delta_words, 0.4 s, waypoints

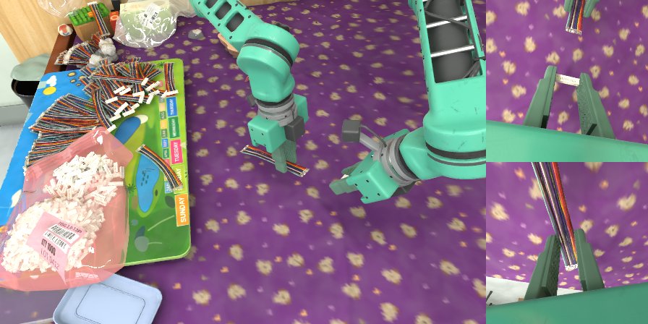R 63 564 443, 16 98 -15, 67 0 74, 21. L 147 515 366, -39 84 37, 68 0 74, 28. Camera 643, -3 78 63, 100 4 0

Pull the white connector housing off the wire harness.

R left 4 down 48 away 6 tipaway 7 tipleft 8 close 21 L right 16 down 61 near 13 tipnear 12 tipright 13 close 27
